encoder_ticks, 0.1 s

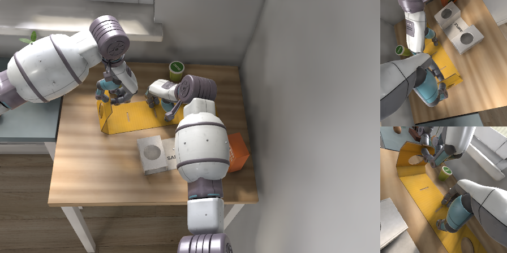R joints 37 15 -26 79 48 -71 -39, 720 -58 23, 0 1 -100, 51 86 1, 52, tips 21 22 152, 30 94 155, 6 94 154. L joints 51 21 -47 87 46 -102 -15, 636 91 108, -29 48 -83, -43 71 56, 0, tips 24 -47 133, 28 -65 136, 9 -56 79. Torso joints 569. Base. Camera 74 -228 1051, 52 5 -86, 29 -95 12
2467,2217,1753,2944,2600,1242,1602,52,21,22,152,30,94,155,6,94,154,2623,2284,1518,3039,2568,887,1873,0,24,-47,133,28,-65,136,9,-56,79,569,0,0,2048

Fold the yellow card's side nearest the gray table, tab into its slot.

2468,2216,1748,2936,2590,1245,1603,52,21,22,153,29,97,155,6,94,154,2642,2302,1468,3027,2571,831,1885,0,26,-59,127,31,-52,127,9,-56,79,568,0,0,2048
